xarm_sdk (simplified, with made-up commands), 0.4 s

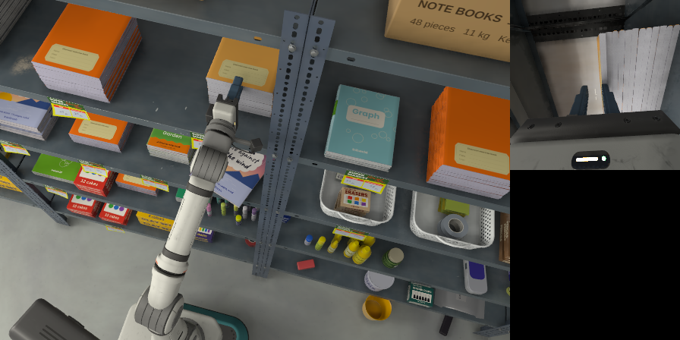R 604 -56 1504, 100 -2 0, 0 0 -100, 23. Camera -23 -230 2345, 44 8 -89, 25 -97 4
arm.set_servo_cartesian([603.9, -56.4, 1503.8, -89.8, 0.0, -91.0])
arm.set_gripper_position(176)

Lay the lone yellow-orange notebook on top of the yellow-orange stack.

arm.set_servo_cartesian([587.3, -56.0, 1505.4, -89.7, 0.0, -91.0])
arm.set_gripper_position(486)
